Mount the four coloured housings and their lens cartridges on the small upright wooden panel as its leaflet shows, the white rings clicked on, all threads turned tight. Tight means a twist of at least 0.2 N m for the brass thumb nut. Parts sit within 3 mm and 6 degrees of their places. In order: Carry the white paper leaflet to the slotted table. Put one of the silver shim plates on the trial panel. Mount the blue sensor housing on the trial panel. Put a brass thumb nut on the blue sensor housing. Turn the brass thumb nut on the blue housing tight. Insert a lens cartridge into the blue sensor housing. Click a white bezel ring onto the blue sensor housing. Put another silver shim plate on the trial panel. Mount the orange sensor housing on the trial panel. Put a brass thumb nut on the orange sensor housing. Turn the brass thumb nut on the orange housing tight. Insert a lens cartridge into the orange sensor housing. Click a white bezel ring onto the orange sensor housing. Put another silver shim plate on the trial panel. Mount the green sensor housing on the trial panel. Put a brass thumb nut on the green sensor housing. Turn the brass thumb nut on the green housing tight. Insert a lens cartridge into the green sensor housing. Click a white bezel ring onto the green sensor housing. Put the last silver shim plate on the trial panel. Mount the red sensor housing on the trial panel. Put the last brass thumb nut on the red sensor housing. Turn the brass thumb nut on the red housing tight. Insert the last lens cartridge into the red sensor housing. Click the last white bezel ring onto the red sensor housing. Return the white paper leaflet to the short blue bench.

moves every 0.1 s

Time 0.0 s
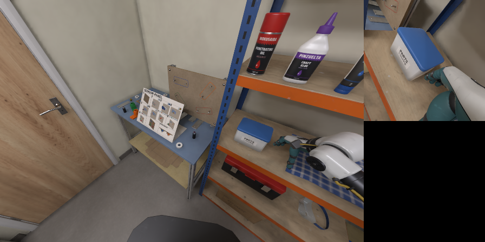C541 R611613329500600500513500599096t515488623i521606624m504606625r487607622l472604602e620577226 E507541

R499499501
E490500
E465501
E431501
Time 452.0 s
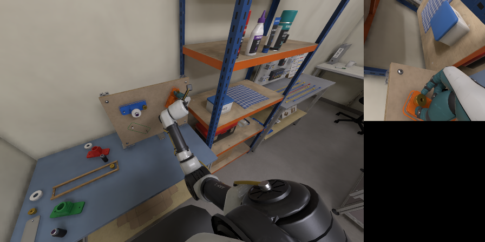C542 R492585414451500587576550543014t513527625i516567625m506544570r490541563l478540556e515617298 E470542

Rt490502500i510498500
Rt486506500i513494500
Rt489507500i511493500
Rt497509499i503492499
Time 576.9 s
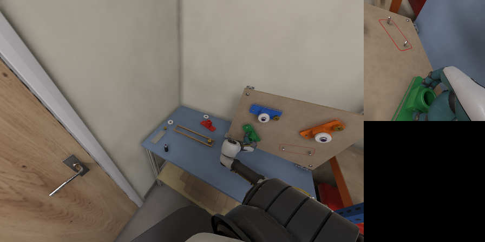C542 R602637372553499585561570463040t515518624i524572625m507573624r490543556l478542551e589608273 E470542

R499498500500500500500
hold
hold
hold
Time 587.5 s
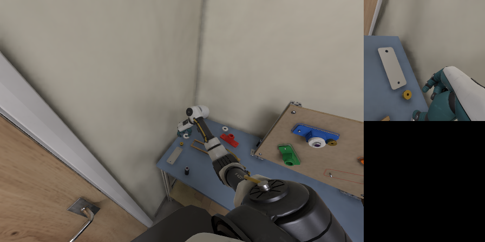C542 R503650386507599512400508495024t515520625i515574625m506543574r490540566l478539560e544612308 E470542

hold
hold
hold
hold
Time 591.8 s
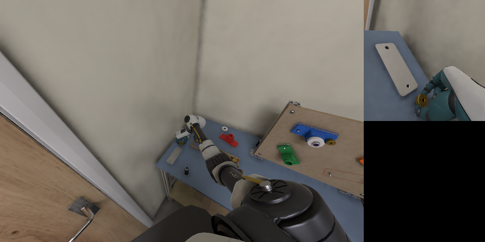C542 R497670385499600501400499501009t515529624i515562625m507544568r490540560l479539554e536611311 E470542

R500484499m500500497r500501498l500501498
R500472498501500499500
R499470498504497497500
R499476497508493496500m500501498r499501499l500501499
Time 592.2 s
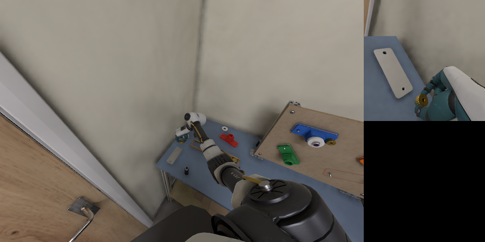C542 R497662385501600503400501500009t515529624i515562625m507544564r491540558l479540552e538612310 E470542

R499483497512490494500
R501486496514489493500
R501486497515489493500r500502499l500501499
R502486497515489493500
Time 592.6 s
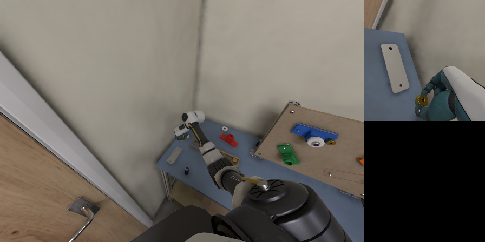C542 R497656385508598521401510487009t515529624i515562625m507545563r490541557l478541551e538615306 E470542

R502486497515489492500
R503485497515489492500
R504484498514488493500
R505485498514488493500
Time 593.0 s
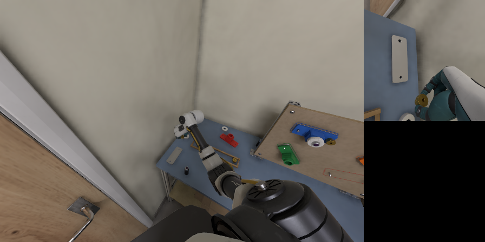C542 R499651386512590541406524476009t515530624i515562625m507545563r490543556l478542551e538618302 E470542

R505485498515489492500
R505485498515489492500
R505484499515489493500
R506484500515488493500
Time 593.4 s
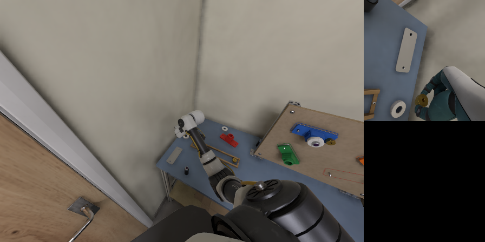C542 R501645386513579560413538468009t515530624i515562625m507545563r490543556l478542551e539620298 E470542

R506485500515489493500
R506485500515489492500
R506486500515489492500
R506486501515488492500
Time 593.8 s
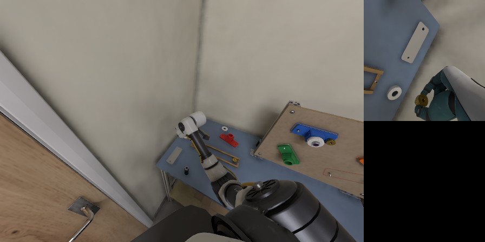C542 R503639387509564576423554465009t515530624i515562625m507545563r490543556l478542551e541622293 E470542

R506486502515489493500
R506487502515489493500
R506488502515489492500
R505489502515489492500
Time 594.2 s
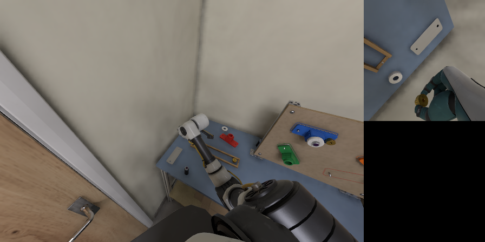C542 R506634389502547588435568466009t515530624i515563625m507545563r490543556l478542551e545624290 E470542

R505489503515489493500
R505490504515488493500
R504490505515488493500
R503492505515489493500
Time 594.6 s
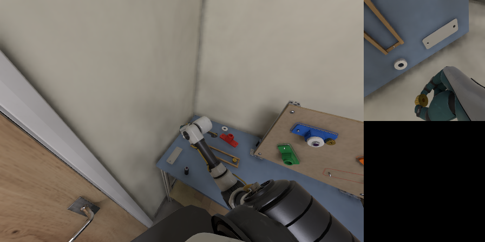C542 R507631391493531595446578470009t515530624i515563625m507545563r490543556l478542551e551624287 E470542

R503493505515489492500
R502495506515489492500
R501496507515488493500
R500498508514489493500
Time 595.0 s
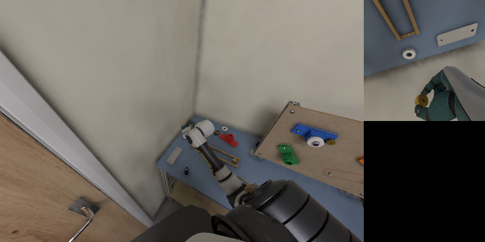C542 R508628394479511597459589481009t515530624i515563625m507545563r490543556l478542551e555624284 E470542

R497498515512491494500
R494499520508494496500
R494498516504497498500
hold
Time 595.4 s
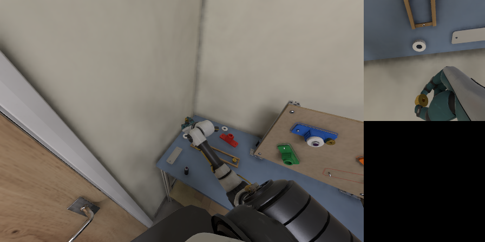C542 R506627400470501595466593489009t515530624i515563625m507545563r490543556l478542551e554623286 E470542

hold
hold
hold
B499501494
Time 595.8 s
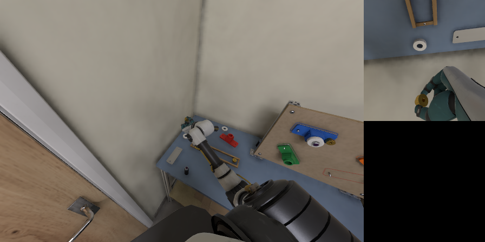C542 R506627401470501595466593489009t515530624i515563625m507545563r490543556l478542551e554623286 E470542

B498501485
R499498499 B498502473
B497503463
B495505452
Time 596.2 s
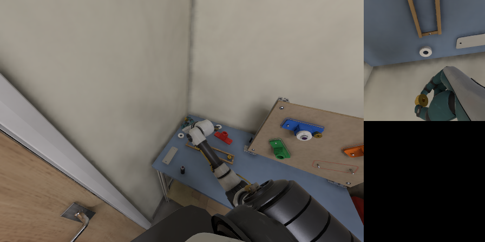C542 R506628401470501595466593489009t515530624i515563625m507545563r490543556l478542551e554623286 E470542

B494506443
B493506435
B493506430
B492507424
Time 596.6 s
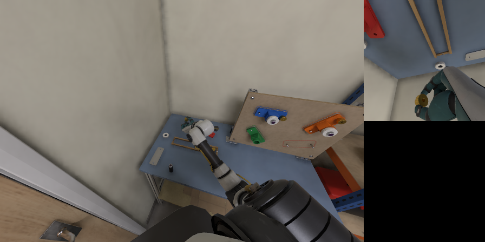C542 R506627401470501595466593489009t515530624i515563625m507545563r490543556l478542551e554623286 E470542

B492508420
B492508419
B492508419
B492508420
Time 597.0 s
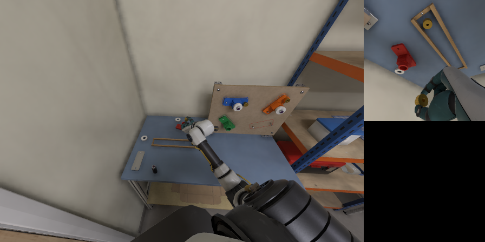C542 R506627401470501595466593489009t515530624i515563625m507545563r490543556l478542551e554623286 E470542

B493507424
B493506430
B494506436
B494506443
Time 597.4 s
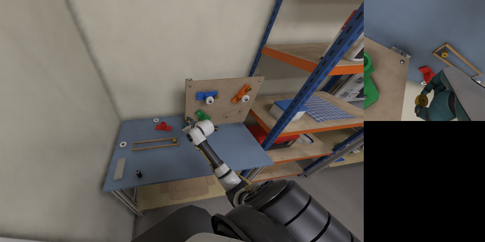C542 R506627401470501595466593489009t515530624i515563625m507545563r490543556l478542551e555623285 E470542

B495505452
B496503462
B497502473
B498501485
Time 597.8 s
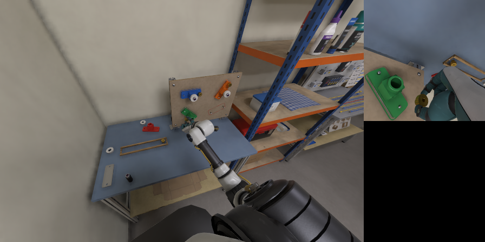C542 R506627401470501595466593489009t515530624i515563625m507545563r490543556l478542551e554623287 E470542

hold
hold
hold
hold
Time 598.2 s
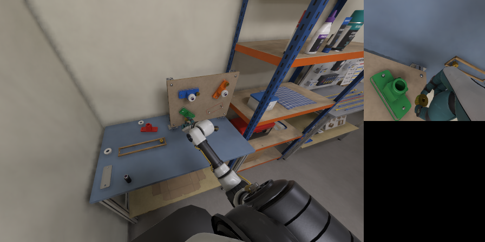C542 R506627401470501595466593489009t515530624i515563625m507545563r490543556l478542551e554623286 E470542

hold
hold
R496498513
R492497527
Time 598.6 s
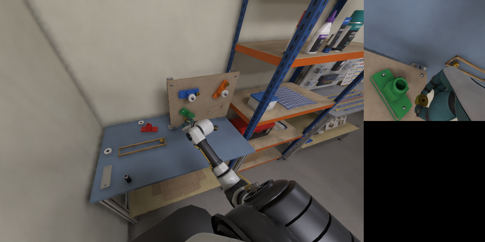C542 R505627404470500595466593489009t515530624i515563625m507545563r490543556l478542551e553623288 E470542

R489497536501500500500
R489498534
R492498521
hold
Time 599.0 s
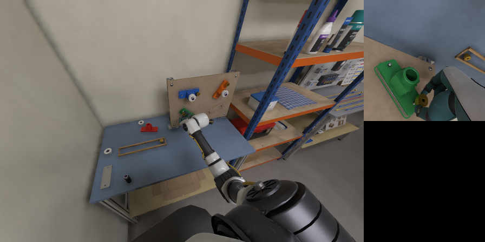C542 R502627415470500595466593489009t515530624i515563625m507545563r490543556l478542551e544620297 E470542

hold
hold
hold
hold
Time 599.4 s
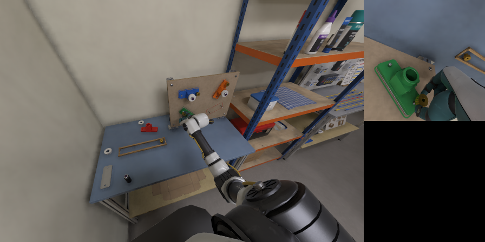C542 R502627415470500595466593489009t515530624i515563625m507545563r490543556l478542551e544620297 E470542

hold
R499498500
R499499502
R499499503
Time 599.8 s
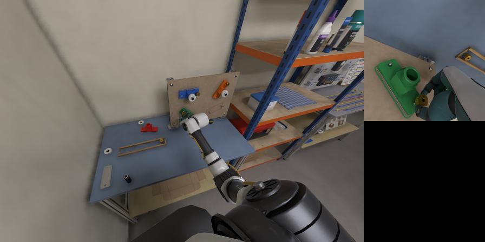C542 R502627416470500595466594489009t515530624i515563625m507545563r490543556l478542551e544620298 E470542

R499499503
R499498502
R499498501
R499498501
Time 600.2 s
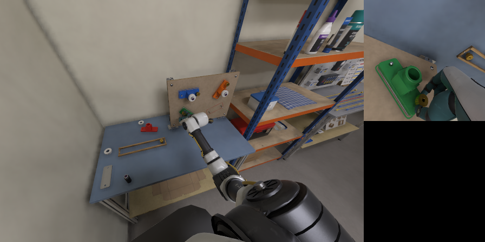C542 R502627417470500595466594489009t515530624i515563625m507545563r490543556l478542551e543619299 E470542

R498497500
hold
R499498499
R499499500
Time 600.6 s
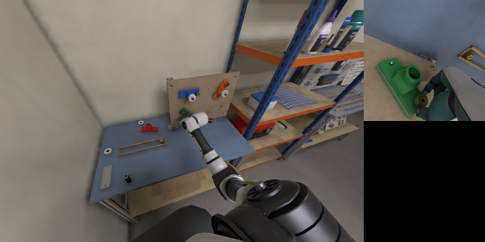C542 R501627417470500595466594489009t516529625i515562625m507545563r490543556l478542551e542619299 E470542

R499498498
hold
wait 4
R498499500
R498499501499500503500
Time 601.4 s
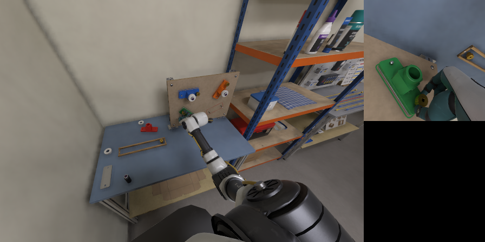C542 R501627417470500595466593489009t516529625i515562625m507545563r490543556l478542551e542619299 E470542

R498499500494500519500
R498499500489500536500t502526490i504479492
R498499500487500543500
R499499500487500543500
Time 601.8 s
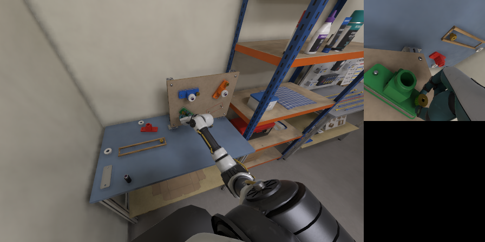C542 R501627418471499596435573480009t514529624i518562625m507545563r490543556l478542551e551617301 E470542

R499499500488500536500
R499499500493499521500
R498499499t507526491
R498499497
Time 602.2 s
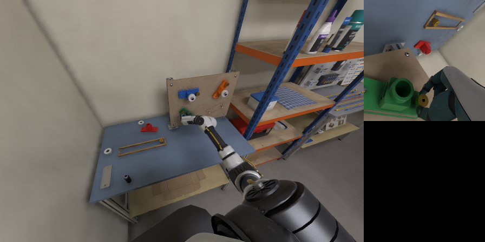C542 R501627418470500596415545474009t513529624i518562625m507545563r490543556l478542551e558614301 E470542

R499499496
hold
Rt507526491
hold
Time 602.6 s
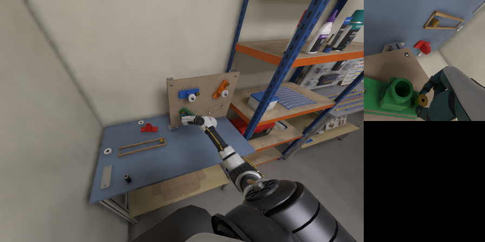C542 R501627417470500595415546474009t514529624i518562625m507545563r490543556l478542551e559614301 E470542

hold
Rt504516495i500487496
R500499496t500503499i500498499
Rt499498500i500502500
